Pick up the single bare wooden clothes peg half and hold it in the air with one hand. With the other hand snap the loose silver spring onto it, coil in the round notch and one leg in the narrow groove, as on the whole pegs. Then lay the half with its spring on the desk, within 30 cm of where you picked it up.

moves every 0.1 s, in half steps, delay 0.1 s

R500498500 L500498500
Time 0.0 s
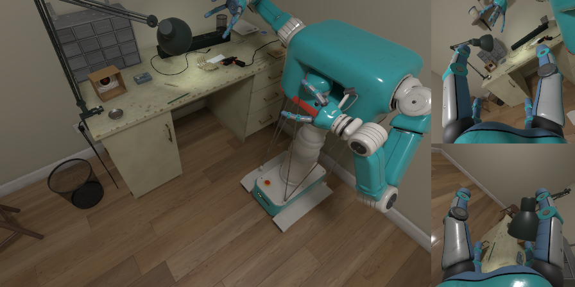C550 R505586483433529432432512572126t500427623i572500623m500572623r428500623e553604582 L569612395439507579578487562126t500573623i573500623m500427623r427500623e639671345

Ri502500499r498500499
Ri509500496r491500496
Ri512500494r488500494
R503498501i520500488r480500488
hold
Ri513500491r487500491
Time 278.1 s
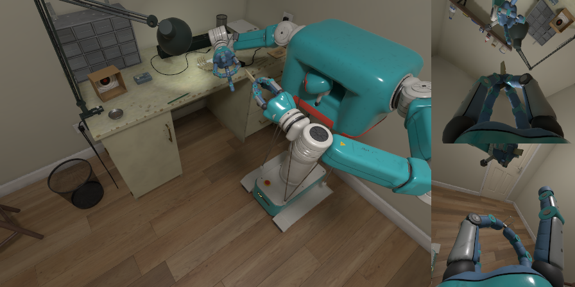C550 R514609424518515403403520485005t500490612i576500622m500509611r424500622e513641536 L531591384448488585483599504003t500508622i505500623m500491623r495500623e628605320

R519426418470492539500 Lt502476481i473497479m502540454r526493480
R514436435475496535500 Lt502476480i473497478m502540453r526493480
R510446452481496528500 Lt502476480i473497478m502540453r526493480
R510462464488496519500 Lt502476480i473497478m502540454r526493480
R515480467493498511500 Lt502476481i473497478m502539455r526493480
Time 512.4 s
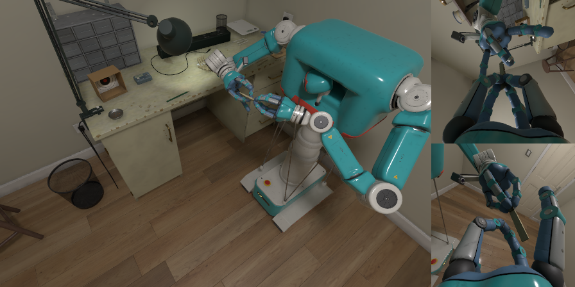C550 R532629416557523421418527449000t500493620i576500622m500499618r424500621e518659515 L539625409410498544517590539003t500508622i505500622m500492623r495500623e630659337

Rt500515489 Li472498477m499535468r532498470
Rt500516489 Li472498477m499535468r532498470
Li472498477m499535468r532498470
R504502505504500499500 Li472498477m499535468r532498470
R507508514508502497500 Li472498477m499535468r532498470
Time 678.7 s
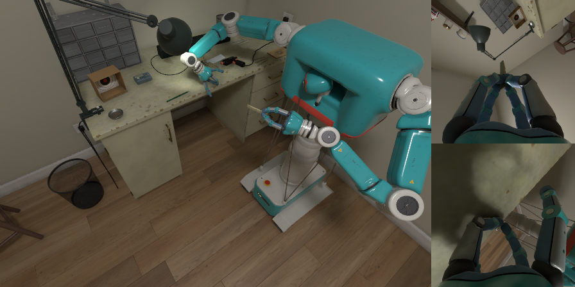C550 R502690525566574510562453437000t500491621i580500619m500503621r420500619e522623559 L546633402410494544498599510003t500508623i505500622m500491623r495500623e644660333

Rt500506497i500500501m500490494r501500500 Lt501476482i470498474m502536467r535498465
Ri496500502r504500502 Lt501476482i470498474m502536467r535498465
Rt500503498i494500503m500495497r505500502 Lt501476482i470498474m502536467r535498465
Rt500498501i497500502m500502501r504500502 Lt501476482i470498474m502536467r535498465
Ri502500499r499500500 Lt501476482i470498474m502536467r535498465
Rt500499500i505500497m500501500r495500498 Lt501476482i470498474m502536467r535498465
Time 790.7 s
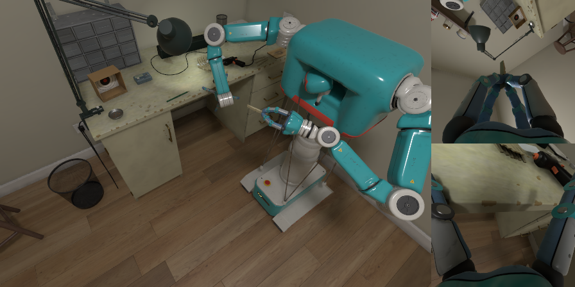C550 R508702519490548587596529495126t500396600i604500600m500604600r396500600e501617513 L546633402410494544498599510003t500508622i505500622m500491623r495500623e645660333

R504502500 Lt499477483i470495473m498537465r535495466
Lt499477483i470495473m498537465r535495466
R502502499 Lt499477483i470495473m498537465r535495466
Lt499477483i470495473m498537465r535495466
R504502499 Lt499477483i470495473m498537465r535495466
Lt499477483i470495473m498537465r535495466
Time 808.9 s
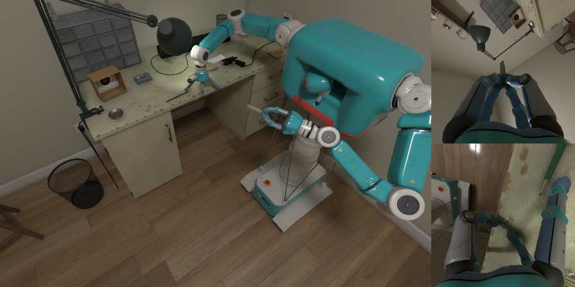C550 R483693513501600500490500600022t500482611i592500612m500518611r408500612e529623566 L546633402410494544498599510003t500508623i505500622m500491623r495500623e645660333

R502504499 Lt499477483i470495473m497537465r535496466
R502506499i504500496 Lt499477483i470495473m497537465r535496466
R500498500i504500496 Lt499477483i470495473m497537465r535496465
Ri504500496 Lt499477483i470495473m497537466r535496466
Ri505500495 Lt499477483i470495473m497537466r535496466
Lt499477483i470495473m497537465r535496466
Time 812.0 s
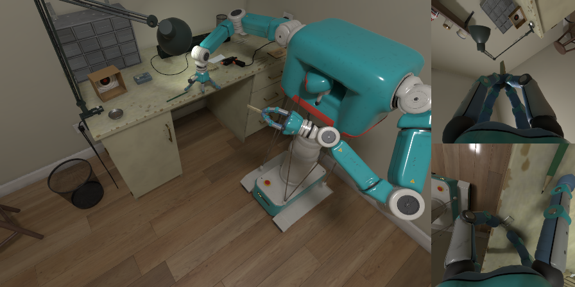C550 R483694514501600500490500600022t500482611i595500610m500518611r408500612e530623567 L546633402410494544498599510003t500508623i505500622m500491623r495500623e645660333

R502498499t500505500m500495500 Lt499477483i470495473m497537466r535496466
Lt499477483i470495473m497537466r535496466
Rm500495500 Lt499477483i470495473m497537466r535496466
Rt500504500m500495500 Lt499477483i470495473m497537466r535496466
R501500502t500504500m500495500 Lt499477483i470495473m497537466r535496466
R501502502t500504500m500495500 Lt499477483i470495473m497537466r535496466
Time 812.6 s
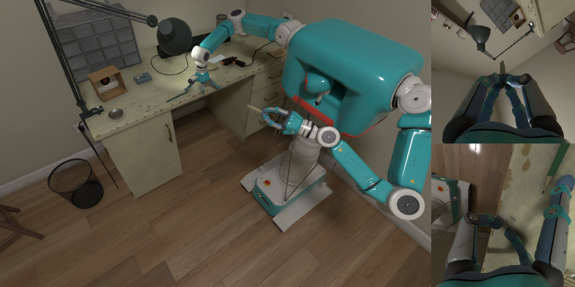C550 R483694514501600500490500600010t500488611i594500610m500512611r408500612e530623567 L546633402410494544498599510003t500508623i505500622m500491623r495500623e645660333

Rt500505500m500495500 Lt499477483i470495473m497537466r535496466
R502502499t500505500m500495500 Lt499477483i470495473m497537466r535496466
Rt500504500m500495500 Lt499477483i470495473m497537466r535496466
Rt500500501m500499500 Lt499477483i470495473m497537466r535496466
R501502502500498500500t500502499i500500499m500496498r497500498 Lt499477483i470495473m497537466r535496466
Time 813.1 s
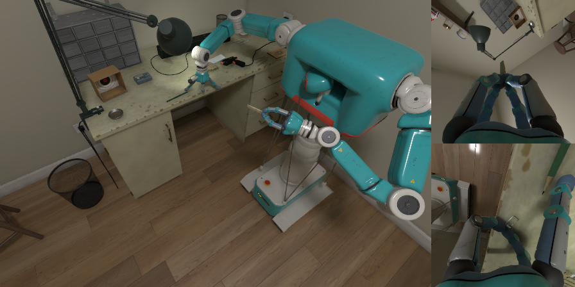C550 R483694514501600500490500600000t500495611i595500610m500506611r408500612e530623567 L546633402410494544498599510003t500508623i505500622m500491623r495500623e645660333

Rt500503498i497500502m500495496r501500500 Lt499477483i470495473m497537466r535496466
R501502502500500500500i495500504r503500502 Lt499477483i470495473m497537466r535496466
Ri495500504m500495497r505500504 Lt499477483i470495473m497537466r535496466
R503502501i495500504r505500504 Lt499477483i470495473m497537466r535496466
Ri495500504r506500504 Lt499477483i470495473m497537466r535496466
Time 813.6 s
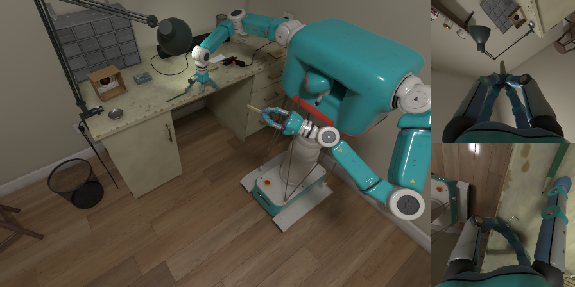C550 R483694514500600500490500599000t500495610i592500612m500505610r411500614e530623567 L546633402410494544498599510003t500508623i505500622m500491623r495500623e645660333

Rr504500503 Lt499477483i470495473m497537466r535496466
Ri495500504r503500502 Lt499477483i470495473m497537466r535496466
Rt500503498r503500502 Lt499477483i470495473m497537466r535496466
Rr501500500 Lt499477483i470495473m497537466r535496466
Rr501500500 Lt499477483i470495473m497537466r535496466
Rr501500501 Lt499477483i470495473m497537466r535496466
Rr503500502 Lt499477483i470495473m497537466r535496466
Lt499477483i470495473m497537466r535496466
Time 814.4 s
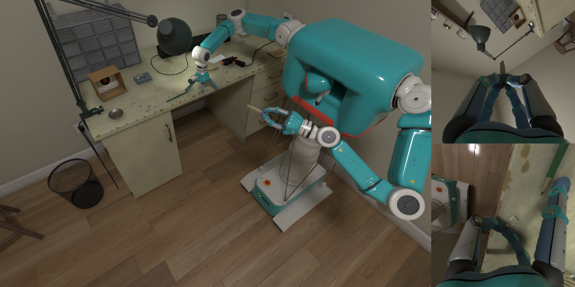C550 R483694513499600500490500599000t500495610i592500612m500505610r416500618e530623567 L546633402410494544498599510003t500508623i505500622m500491623r495500623e645660333

Rr499500499 Lt499477483i470495473m497537466r535496466
R501496502500500500500t500504497i494500504m500494495r500500499 Lt499477483i470495473m497537466r535496466
R503490501499500498500i494500505m500493495r501500500 Lt499477483i470495473m497537466r535496466
R503486501500500496500i494500504r504500502 Lt499477483i470495473m497537466r535496466
R500482504i494500504r506500503 Lt499477483i470495473m497537466r535496466
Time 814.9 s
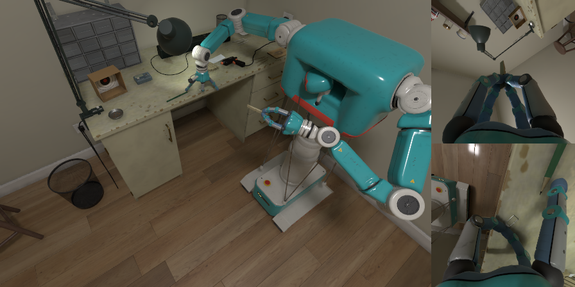C550 R483693514500600500490500599000t500495610i588500615m500505610r419500619e530622567 L546633402410494544498599510003t500508623i505500622m500491623r495500623e645660333

R495482508 Lt499477483i470495473m497537466r535496466
R492484514i496500503 Lt499477483i470495473m497537466r535496466
R492488512i497500502 Lt499477483i470495473m497537466r535496466
Ri498500501 Lt499477483i470495473m497537466r535496466
Rt500503498i501500500m500495497r502500501 Lt499477483i470495473m497537466r535496466
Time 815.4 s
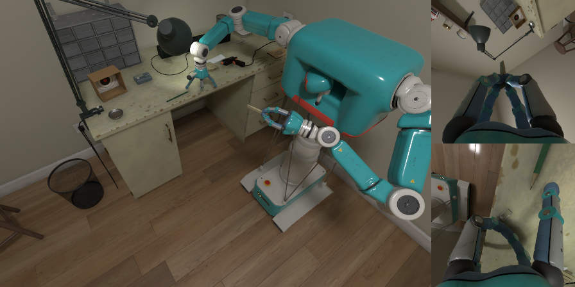C550 R482690516501600500490500599000t500495610i583500619m500505610r424500622e530619567 L546633402410494544498599510003t500508623i505500622m500491623r495500623e645660333

Rt500501500i503500498m500498499r498500499 Lt499477483i470495473m497537466r535496466
R503498501i504500497r494500497 Lt499477483i470495473m497537466r535496466
Rt500501499i506500496m500498498r492500496 Lt499477483i470495473m497537466r535496466
Ri507500495m500498498r492500496 Lt499477483i470495473m497537466r535496466
Rt500500499i504500497m500499499r494500497 Lt499477483i470495473m497537466r535496466
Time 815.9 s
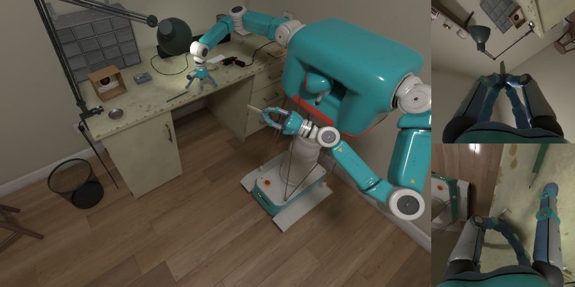C550 R482689516501600500490500599000t500495611i584500618m500505611r419500619e530619567 L546633402410494544498599510003t500508623i505500622m500491623r495500623e645660333

Rt500495500i504500497m500504500r493500495 Lt499477483i470495473m497537466r535496466
Rt500489500i509500493m500511500r491500493 Lt499477483i470495473m497537466r535496466
Rt500488501m500513501r491500493 Lt499477483i470495473m497537466r535496466
Rr492500493 Lt499477483i470495473m497537466r535496466
Ri505500495m500506501r495500496 Lt499477483i470495473m497537466r535496466
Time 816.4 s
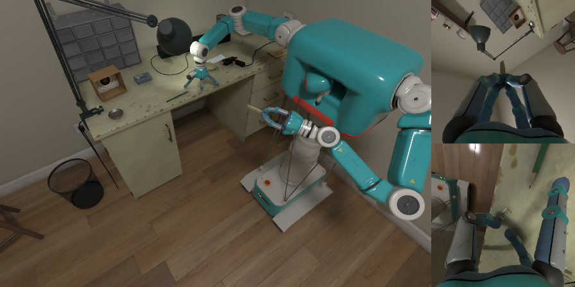C550 R482689516501600500490500599017t500484611i593500612m500515611r408500612e530619567 L546633402410494544498599510003t500508623i505500622m500491623r495500623e645660333

Rt500499500m500502500 Lt499477483i470495473m497537466r535496466
Lt499477483i470495473m497537466r535496466
R499498498i502500498 Lt499477483i470495473m497537466r535496466
R500502496500496500500i502500498 Lt499477483i470495473m497537466r535496466
R500504494500494500500i502500498 Lt499477483i470495473m497537466r535496466
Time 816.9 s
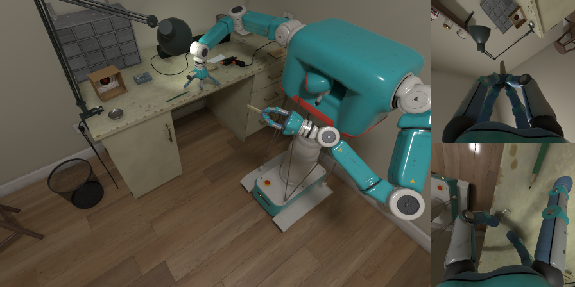C550 R482690516501600500489500599023t500482611i593500611m500518611r404500608e530620567 L546633402410494544498599510003t500508623i505500622m500491623r495500623e645660333

R499506492500494500500 Lt499477483i470495473m497537466r535496466
R500508494499496498500i502500498 Lt499477483i470495473m497537466r535496466
R501510497i502500498 Lt499477483i470495473m497537466r535496466
R502510499500500500500i502500498 Lt499477483i470495473m497537466r535496466
R500506500i502500498 Lt499477483i470495473m497537466r535496466
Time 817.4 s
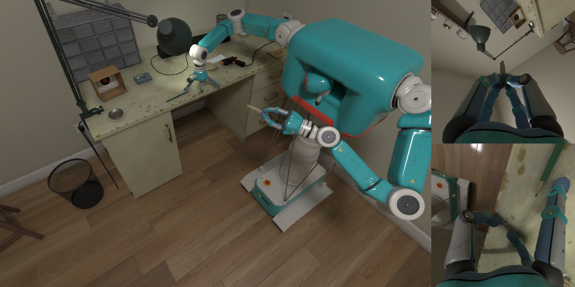C550 R481693514502600500486500599023t500482611i591500613m500518611r404500608e529623566 L546633402410494544498599510003t500508623i505500622m500491623r495500623e645660333

R500502500 Lt499477483i470495473m497537466r535496466
Ri504500497 Lt499477483i470495473m497537466r535496466
Ri505500496 Lt499477483i470495473m497537466r535496466
R501500502i505500496 Lt499477483i470495473m497537466r535496466
Ri504500496 Lt499477483i470495473m497537466r535496466
Lt499477483i470495473m497537466r535496466
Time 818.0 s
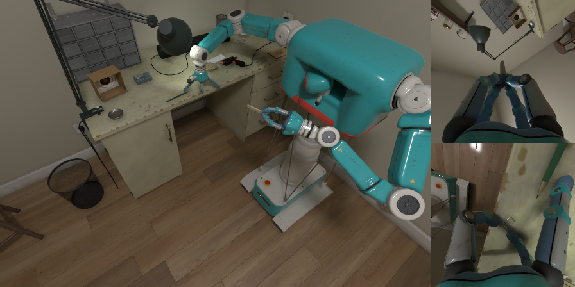C550 R481694514501600500486500599023t500482611i595500610m500518611r404500608e529623566 L546633402410494544498599510003t500508623i505500622m500491623r495500623e645660333

Lt499477483i470495473m497537466r535496466
R500498500i503500497 Lt499477483i470495473m497537466r535496466
R497498499i502500498 Lt499477483i470495473m497537466r535496466
R497500499 Lt499477483i470495473m497537466r535496466
R498504501i504500497 Lt499477483i470495473m497537466r535496466
R500506500i504500496 Lt499477483i470495473m497537466r535496466
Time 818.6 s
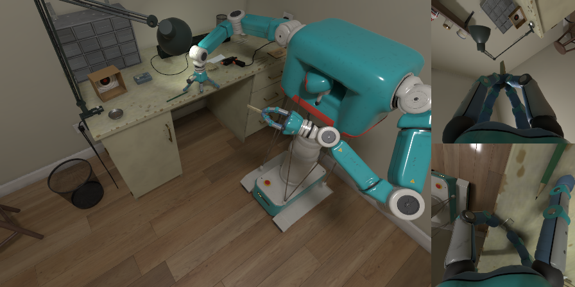C550 R481694514501600500486500599022t500482611i594500610m500518611r404500608e529624566 L546633402410494544498599510003t500508623i505500622m500491623r495500623e645660333

R501498502i505500495 Lt499477483i470495473m497537466r535496466
R501496502i500500499 Lt499477483i470495473m497537466r535496466
Ri499500501 Lt499477483i470495473m497537466r535496466
Lt499477483i470495473m497537466r535496466
Lt499477483i470495473m497537466r535496466
Lt499477483i470495473m497537466r535496466
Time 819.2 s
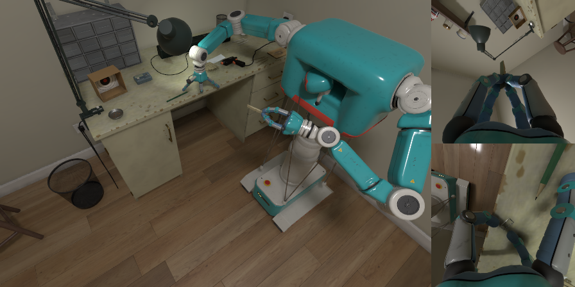C550 R481694514502600500486500599022t500482611i597500608m500518611r404500608e529624566 L546633402410494544498599510003t500508623i505500622m500491623r495500623e645660333

Rt500505500m500495500 Lt499477483i470495473m497537466r535496466
Lt499477483i470495473m497537466r535496466
Rm500495500 Lt499477483i470495473m497537466r535496466
Rt500504500m500495500 Lt499477483i470495473m497537466r535496466
Rt500504500m500495500 Lt499477483i470495473m497537466r535496466
Rt500504500m500495500 Lt499477483i470495473m497537466r535496466
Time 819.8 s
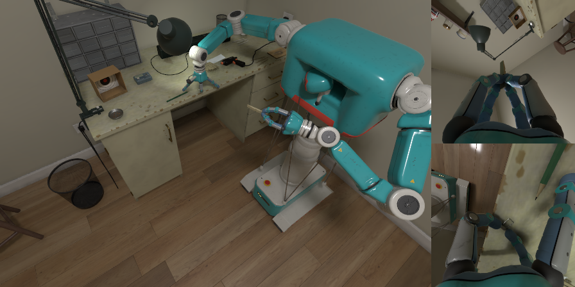C550 R481694514502600500486500599011t500488611i596500608m500512611r404500608e529624566 L546633402410494544498599510003t500508623i505500622m500491623r495500623e645660333

R500500500m500497500 Lt499477483i470495473m497537466r535496466
R500502500t500501498i499500501m500497497r501500501 Lt499477483i470495473m497537466r535496466
Rt500503497i495500504m500494495r505500504 Lt499477483i470495473m497537466r535496466
Lt499477483i470495473m497537466r535496466
Ri495500504m500494497r505500504 Lt499477483i470495473m497537466r535496466
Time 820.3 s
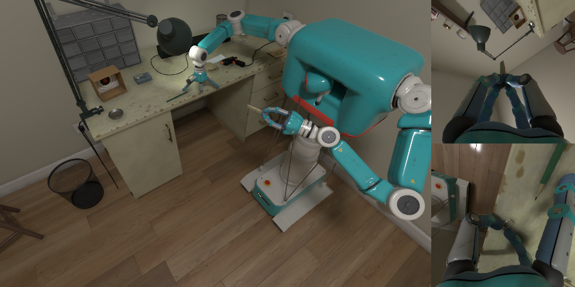C550 R481694514501600500486500599007t500490610i595500610m500511611r406500610e529624565 L546633402410494544498599510003t500508623i505500622m500491623r495500623e645660333

R503502501i495500504r505500504 Lt499477483i470495473m497537466r535496466
Ri495500504r505500504 Lt499477483i470495473m497537466r535496466
Ri495500504r506500504 Lt499477483i470495473m497537466r535496466
Ri495500504r506500504 Lt499477483i470495473m497537466r535496466
Rr506500504 Lt499477483i470495473m497537466r535496466
